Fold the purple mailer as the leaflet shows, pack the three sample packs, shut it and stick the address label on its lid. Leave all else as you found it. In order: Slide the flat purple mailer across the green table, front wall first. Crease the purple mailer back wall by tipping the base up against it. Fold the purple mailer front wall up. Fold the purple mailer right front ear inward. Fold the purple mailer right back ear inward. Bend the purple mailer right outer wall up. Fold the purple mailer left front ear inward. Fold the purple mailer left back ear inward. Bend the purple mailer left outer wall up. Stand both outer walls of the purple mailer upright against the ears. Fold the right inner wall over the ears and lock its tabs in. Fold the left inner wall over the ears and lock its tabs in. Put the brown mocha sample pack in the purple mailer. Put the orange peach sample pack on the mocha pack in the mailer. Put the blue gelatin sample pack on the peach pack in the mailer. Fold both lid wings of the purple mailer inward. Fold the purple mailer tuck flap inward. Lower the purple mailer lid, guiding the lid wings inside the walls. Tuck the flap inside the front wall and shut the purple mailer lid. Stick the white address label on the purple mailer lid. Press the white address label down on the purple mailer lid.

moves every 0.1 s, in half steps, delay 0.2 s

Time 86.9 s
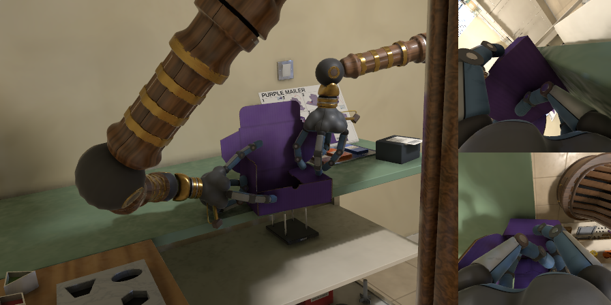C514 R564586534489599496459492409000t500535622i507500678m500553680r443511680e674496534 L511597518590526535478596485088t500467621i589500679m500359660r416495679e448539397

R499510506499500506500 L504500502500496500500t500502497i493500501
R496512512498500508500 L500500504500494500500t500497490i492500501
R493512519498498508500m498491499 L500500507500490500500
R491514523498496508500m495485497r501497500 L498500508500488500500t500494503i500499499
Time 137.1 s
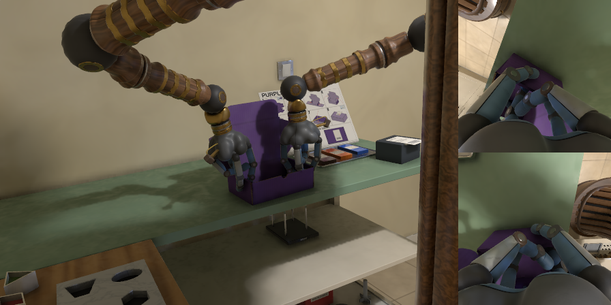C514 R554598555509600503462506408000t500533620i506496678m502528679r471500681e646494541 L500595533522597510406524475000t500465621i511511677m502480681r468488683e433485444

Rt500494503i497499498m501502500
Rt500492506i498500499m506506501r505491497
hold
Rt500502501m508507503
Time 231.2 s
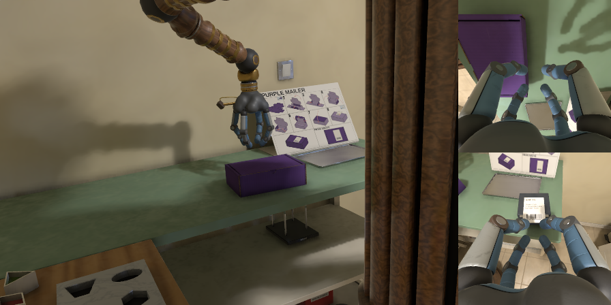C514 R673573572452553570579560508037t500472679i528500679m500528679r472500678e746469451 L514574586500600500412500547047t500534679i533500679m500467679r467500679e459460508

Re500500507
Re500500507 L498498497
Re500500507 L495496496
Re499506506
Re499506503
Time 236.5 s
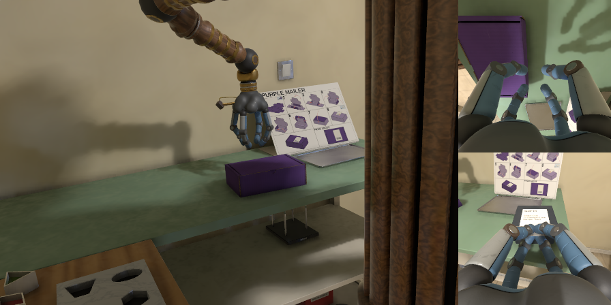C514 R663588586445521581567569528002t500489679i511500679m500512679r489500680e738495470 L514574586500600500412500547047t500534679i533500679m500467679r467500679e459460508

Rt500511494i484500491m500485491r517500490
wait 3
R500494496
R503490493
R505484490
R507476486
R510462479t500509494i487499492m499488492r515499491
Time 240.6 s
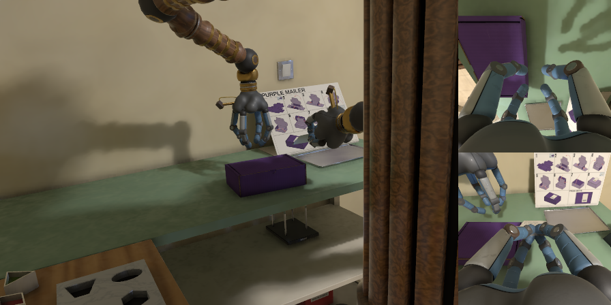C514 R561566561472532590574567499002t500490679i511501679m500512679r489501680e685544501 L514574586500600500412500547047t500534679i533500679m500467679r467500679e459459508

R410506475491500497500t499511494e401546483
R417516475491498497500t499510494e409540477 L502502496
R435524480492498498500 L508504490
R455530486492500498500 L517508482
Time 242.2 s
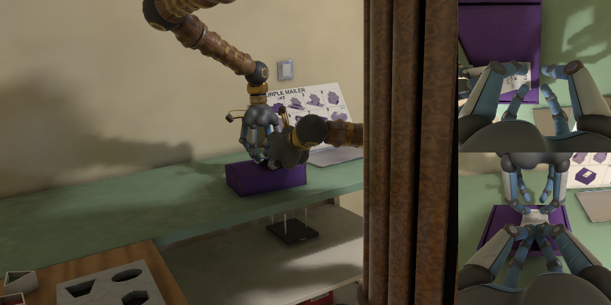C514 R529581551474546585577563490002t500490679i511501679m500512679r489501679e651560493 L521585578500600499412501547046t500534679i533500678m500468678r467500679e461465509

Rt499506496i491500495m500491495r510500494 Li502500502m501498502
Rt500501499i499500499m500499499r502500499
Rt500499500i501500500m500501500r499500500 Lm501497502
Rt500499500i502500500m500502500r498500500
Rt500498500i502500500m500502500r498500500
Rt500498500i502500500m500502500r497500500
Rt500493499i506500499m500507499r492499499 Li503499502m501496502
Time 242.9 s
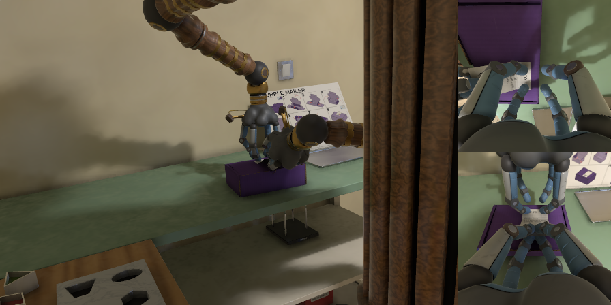C514 R529581551474546585577563490006t500488680i513501680m500514679r488501680e651560493 L521585578500600499412501547046t500534679i533500678m500468678r467500679e461465509

Rm501509499r491498499
Ri505499500m501509499r491497499
Rm501505500
Rm500499501r496496500 Li503499502
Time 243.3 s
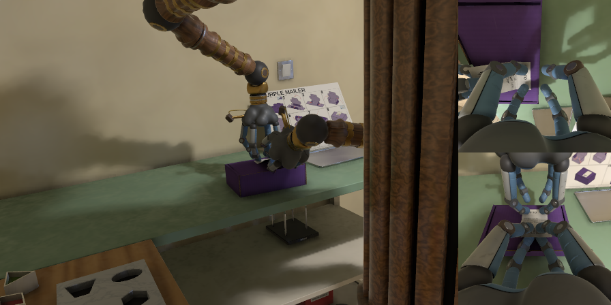C514 R529581552474546585577563489018t500482679i517501678m499520678r482502679e651560493 L521585578500600499412501547047t500534679i533500678m501467678r467500679e461465509

Rm500497501r499498500
R502500496r501499500 Lm499496503
R503498491m500497500r502499500
R505498485r503500499 Li505500503m498495503
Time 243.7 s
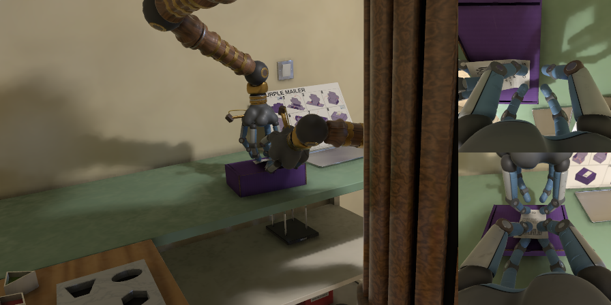C514 R529581551474546585577563490022t500481679i519500679m500523679r476499679e651560493 L521585578500600499412501547047t500534679i532500678m501467678r467500679e461465509

R505498475r504500499
R511496465r506500498
R518490462 Li505501502
R533482469r502501500
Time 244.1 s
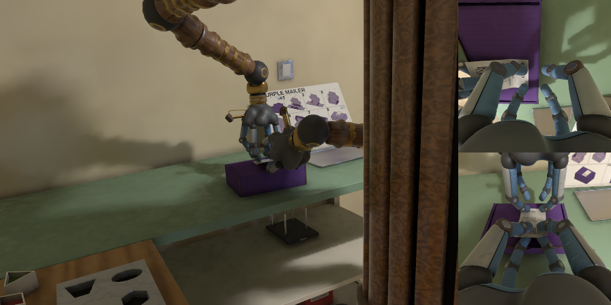C514 R530581549474547585577563490020t500481679i519500679m500520679r477499679e651560493 L521585578501600499412501547047t500534679i533499679m501467679r467500679e461465509

R555468479497500499500e545484511
R576458496494502499500e564474518 L499510498m499494502
R588452522491502497500e576464525 L501504497i506501502
R591452542488500496500e580460525 L501494494
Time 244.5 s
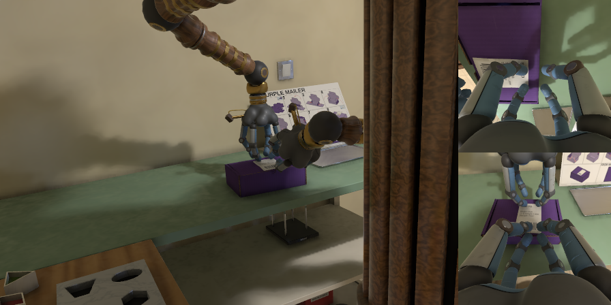C514 R535578542473546584577563490019t500481679i519500679m500520679r481500679e658558494 L521585578501600499412501547047t500534679i533499679m500467679r467500679e461465509

R588454555488500496500e580458520 L502478489i506502502e497478499
R577460553490502495500e569456522 L505466478i502501501
R557468537493502497500e552448536 L510468460i497500499m500503499
R536480519496502498500e533454541 L515482445i496499498m501504498
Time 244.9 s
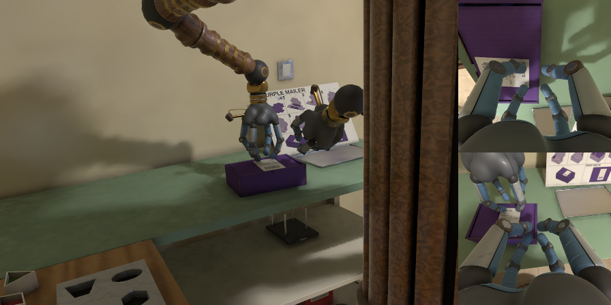C514 R556568550474554580579560485019t500481679i520500679m500520679r481500679e676550500 L521583577500600499412501547052t500534679i538500680m499462681r467500679e460463509

R515492509 L515494443m501504498
L515504445500500500500
R499498498500500500500 L514514451i499500500
L511522462
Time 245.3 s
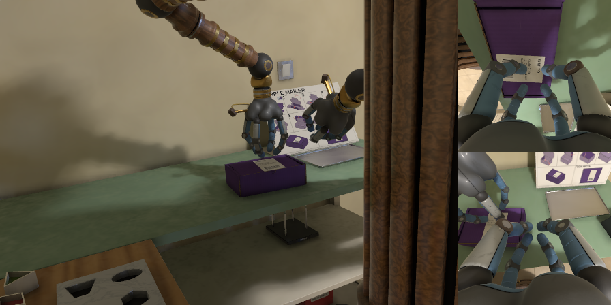C514 R565564555476557578579558482019t500481679i520500679m500520679r481500679e684541506 L524579568500600500412500547049t500534679i535500679m500465679r467500679e457457507

L508528476e505518504
L503526486e508516505
L500518493
L501510494
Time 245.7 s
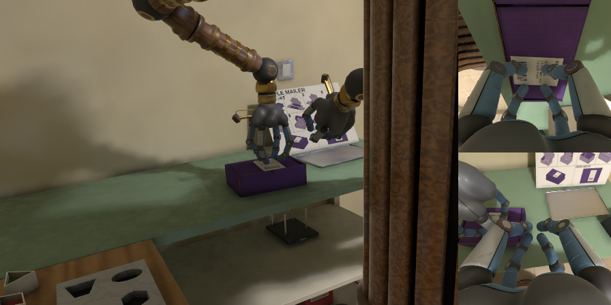C514 R565563555476557578579558482019t500481679i520500679m500520679r481500679e684541506 L527584560500600500412500547048t500534679i534500679m500466679r467500679e456458506

L501510494
Lr499500500
hold
Lr499500501
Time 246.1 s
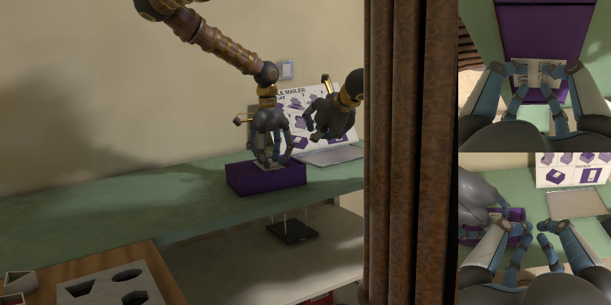C514 R565563555476557578579558482019t500481679i520500679m500520679r481500679e684541506 L527585559500600501412499547048t500534679i534500679m500466679r467500679e456459506

hold
hold
R500500500 Lr498501501
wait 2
Lt500501501
hold
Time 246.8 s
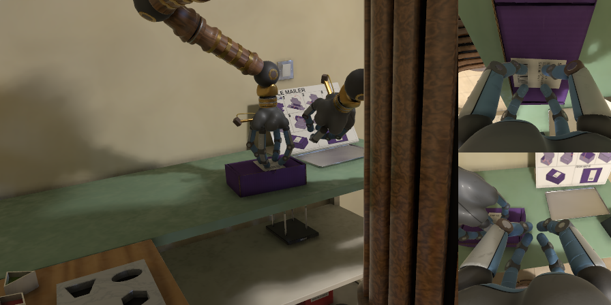C514 R565564556476557578579558482019t500481679i520500679m500520679r481500679e684541506 L527585559499600501412499547048t500534679i534500679m500466679r467500678e456459506

Rt500498500i502500500m500502500r498500500 Lt500503501i502500500m500498500r495501502
Rt500492500i508500500m500507500r492500500 L500500496t500510501i508500500m500493500r488501502
Rt500487500i513500500m500512500r487500500 L500490496t500517501i513500500m500487500r480500501
Rt500484500i516500500m500516500r483500500 L501472497t500523500i516500500m500484500r474500500
Rt500483500i518500500m500518500r482500500 L501452497t500512499i512500500r484499499
Rt500487500i515500500m500515500r485500500 L483440492t500503499m500493500r496500499e484458486
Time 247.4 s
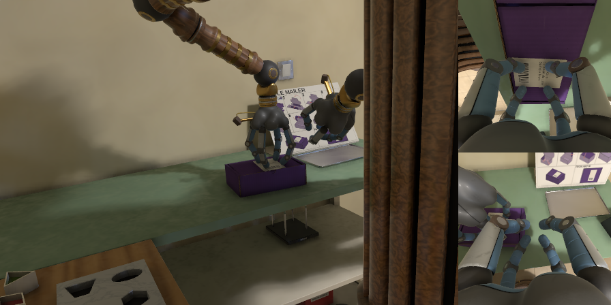C514 R565564556476557578579558482038t500470679i529500679m500528679r472500678e684541506 L527584559500600500412499547070t500547680i543500679m500457679r453501680e456459506

L461436484t500497500r503500500
L440444481r504500500
L424454475e449468454
L418464472e449468450
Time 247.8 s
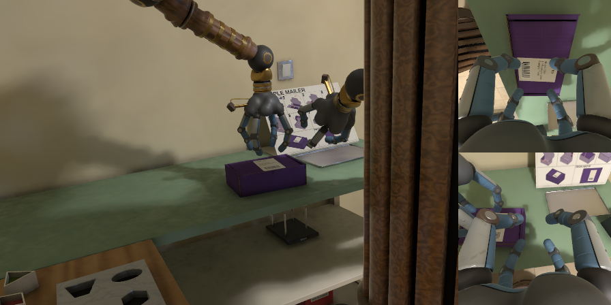C514 R565564556476557578579558482069t500455679i544500679m500544679r456500678e684541506 L523573558500600501412499547086t500554679i552500679m500448679r444500679e451450502

L418466472r501500500e448472445
L418466472e453474445
L421466473e458472446
L437472479
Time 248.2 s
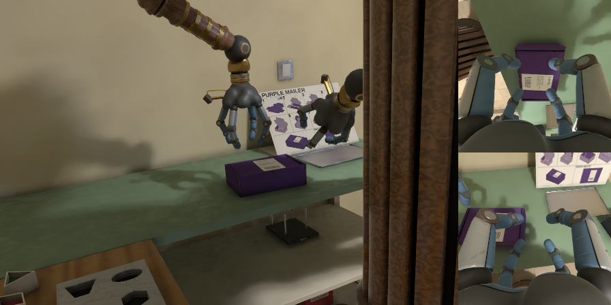C514 R565564556476557578579558482071t500455679i546500679m500545679r454500678e684541506 L504563552500600501412500547086t500553679i553500679m500448679r447500679e439442490

L459480484
L480490491
L493496497
hold
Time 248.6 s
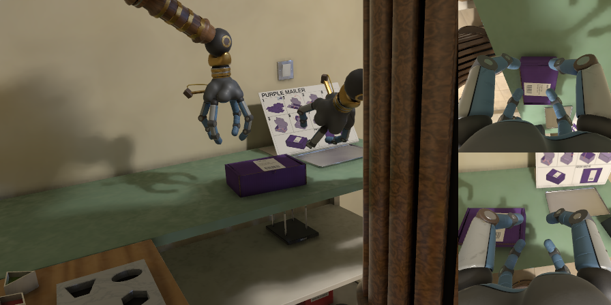C514 R565564555476557578579558482071t500455679i546500679m500545679r454500678e684541506 L491558548500600501412500547086t500553679i553500679m500448679r447500679e431437480

hold
hold
hold
hold
R502498496 L503500498
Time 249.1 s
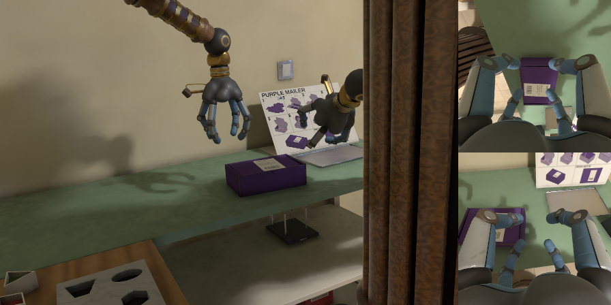C514 R565564556476557578579558482071t500455679i546500679m500545679r454500678e684541506 L491558548500600500412500547086t500553679i553500679m500448679r447500679e431436479

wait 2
R502500499
hold
L506500498t500495500i495500500m500504500r504500500
L517506504t500490500i490500500m500510500r510500500
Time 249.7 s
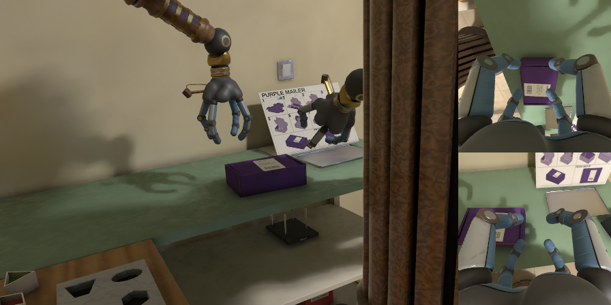C514 R565564555476557578579558482071t500455679i546500679m500545679r454500678e684541506 L491558548500600500412500547086t500553679i553500679m500448679r447500679e431436479

L534514512501502502500t500488500i488500500m500512500r512500500
L554522518t500496500i493500500m500507500r508500500e532522546
L569528522503504501500t500493498i489500497m500510497r510500497e543524556
L574532523503504501500t500499500i498500500m500501500r501500500e546530556
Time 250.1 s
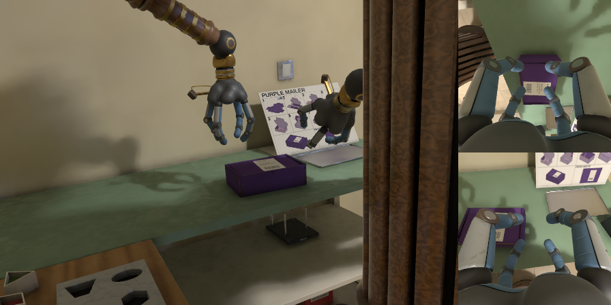C514 R565564555476557578579558482071t500455679i546500679m500545679r454500678e684541506 L496561550500600500412499548065t500542679i543500679m500457679r457500679e433438482

L573534525503504501500t500497499i496500499m500504499r504500499e547536555
L570538524504504500500t500487495i481500492m500519493r519500493e547538551
L561542520504504500500t500498501i500500501m500501501r501500501
L547540515t500493498i489500496m500510496r510500496
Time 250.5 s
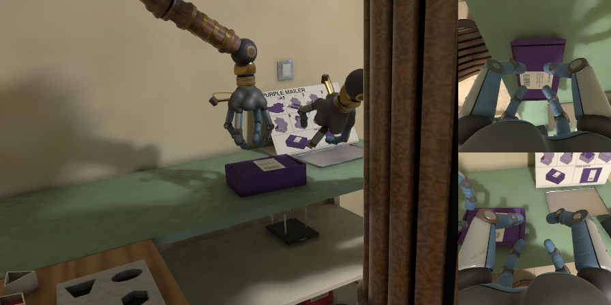C514 R565564556476557578579558482071t500455679i546500679m500545679r454500678e684541506 L512568555499600502413499550056t500539678i537500678m500463678r463500678e442444494

L536536512t500506503i510500504m500490504r491500504
L534538512r493500503
L525536510
L514528503e519520514
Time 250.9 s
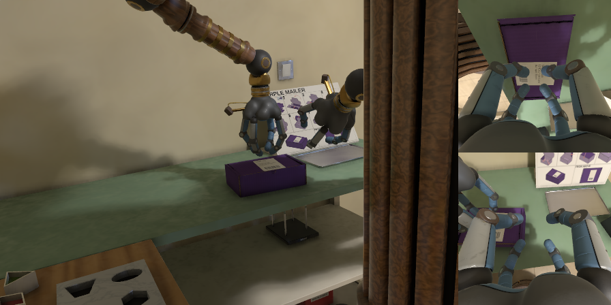C514 R565564556476557578579558482071t500455679i546500679m500545679r454500678e684541506 L522577559499600503414498551047t500534678i531500677m500468677r468500677e451452502

L503520498e510514508
L501516497e509514506
L499516498e505518504
L499512498
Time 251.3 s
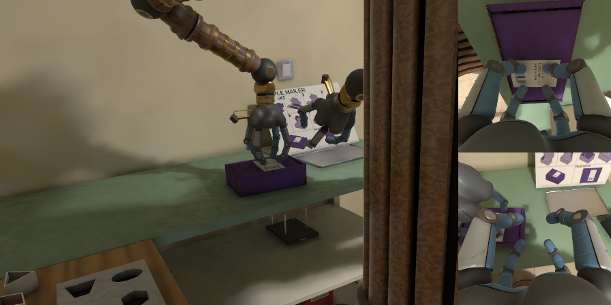C514 R565564556476557578579558482071t500455679i546500679m500545679r454500678e684540506 L525583560499600503414498551056t500538679i537500678m500462679r463500679e454457505

L499504498
L499504498r499500500
L501504502500498500500
L502504503500496500500t500501500
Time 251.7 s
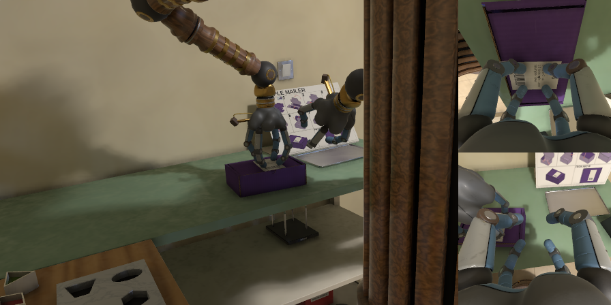C514 R565564555476557578579558482071t500455679i546500679m500545679r454500678e684540506 L525585561499600503414498551056t500537679i537500678m500462679r463500679e455459505

L503504508500494500500
L503504508i500500501r498500501
L503504508500496500500m498500501
L502504506t500501501
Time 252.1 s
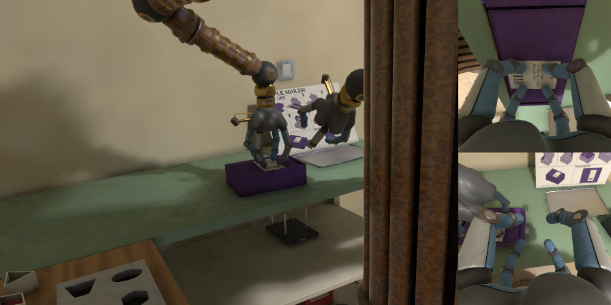C514 R565564555476557578579558482071t500455679i546500679m500545679r454500678e684540506 L525585562499600503413498549056t500537678i538500678m501462678r463500678e455459506

L502506503503498501500
L501508502503498501500r497500501
L501510502i499499500
L500512500
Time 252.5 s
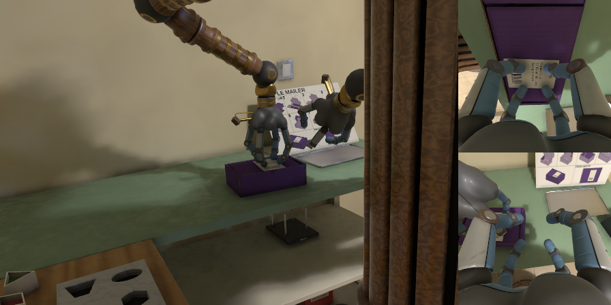C514 R565564555476557578579558482071t500455679i546500679m500545679r454500678e684540506 L525585563499600503412498547056t500538679i539500679m501463679r463500679e456460506

L500514500i499499500m498499501
Lm498498501
Li498499500
Lr497501501
hold
L500512500r496501502
L500506500m499497501
L500496500
L502482499t500501500
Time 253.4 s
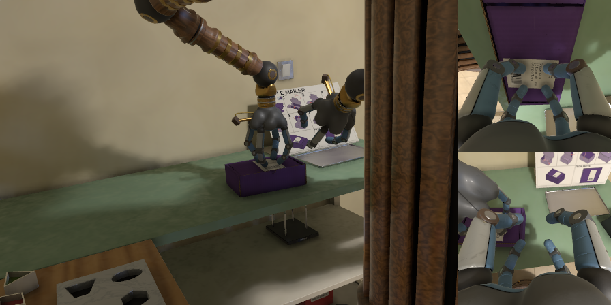C514 R565564555476557578579558482071t500455679i546500679m500545679r454500678e684541506 L525585563498600503412497547055t500538679i538500679m500463678r463500678e456460507

Re498500501 L501468497e499478498
L500460496i501500500m501501500r501500499e499472498
L486456493t500499500r502500499e486474490
L450452485497500499500e463472472
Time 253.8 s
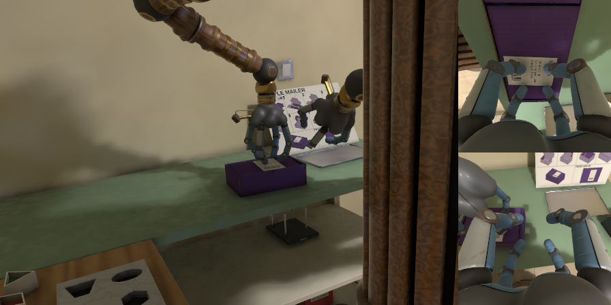C514 R565564556476557578579558482071t500455679i546500679m500545679r454500678e684541506 L526582564499600503412497547058t500539679i537499679m499461679r459500680e456457506

L418448479e445464455
L407448477e438462445
L407446477496500498500e442464442
L409448477e446468442
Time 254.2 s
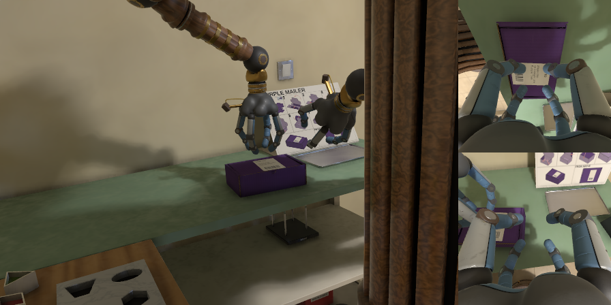C514 R565564556476557578579558482071t500455679i546500679m500545679r454500678e684541506 L516572561499600502412498547056t500538679i538499679m500462679r461500679e448449500

L419452481497500499500e458470449
L440464484
L465478489
L487492494
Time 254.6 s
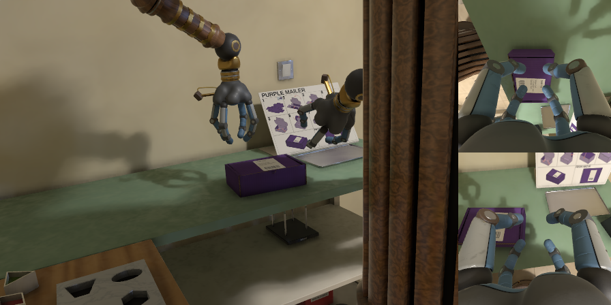C514 R565564555476557578579558482071t500455679i546500679m500545679r454500678e684541506 L497561556500600501412499547056t500538679i538499679m500462679r461500679e436440487

L499498498
hold
hold
hold
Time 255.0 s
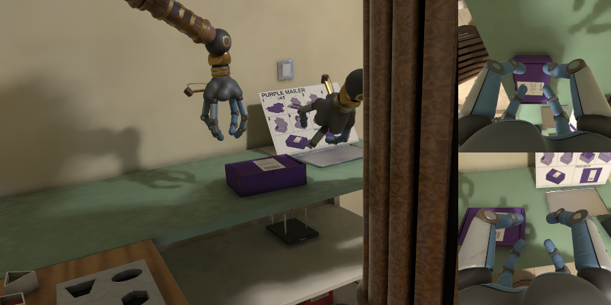C514 R565564555476557578579558482071t500455679i546500679m500545679r454500678e684541506 L492558555500600501412500547056t500538679i538499679m500462679r461500679e433439483

hold
hold
hold
hold
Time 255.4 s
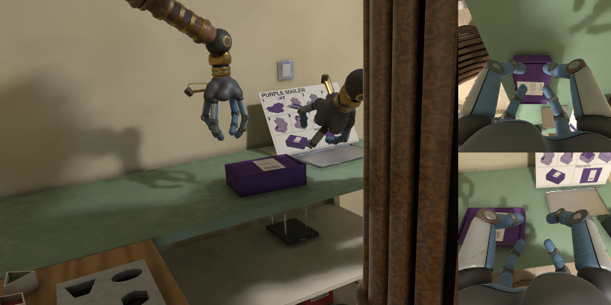C514 R565564555476557578579558482071t500455679i546500679m500545679r454500678e684541506 L492558555500600500412500547056t500538679i538499679m500462679r461500679e433439483

hold
hold
hold
hold
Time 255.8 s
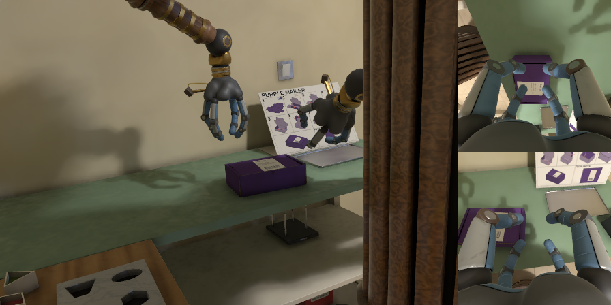C514 R565564555476557578579558482071t500455679i546500679m500545679r454500678e684541506 L492558555500600500412500547056t500538679i538499679m500462679r461500679e433439483

done
